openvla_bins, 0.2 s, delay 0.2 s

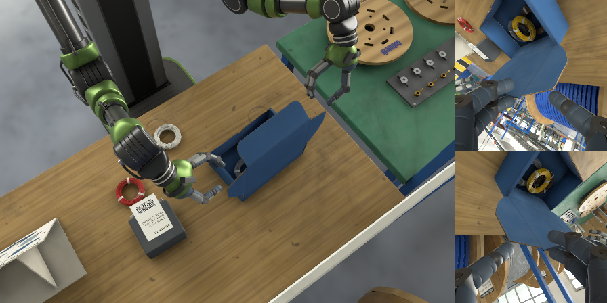R -27 62 1052, 73 -1 68, -1 -100 0, 41, tips 0 -30 145, 12 28 146, -12 29 147. L 252 -150 1147, -41 86 29, 89 32 31, 42, tips 0 30 145, 12 -29 146, -12 -29 147. Base. Camera 1217, 0 -41 -91

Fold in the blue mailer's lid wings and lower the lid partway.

128 129 128 128 128 128 83 128 128 128 128 128 128 128 128 128 128 128 128 128 128 128 85 128 128 128 128 128 128 128 128 128 128 128 128
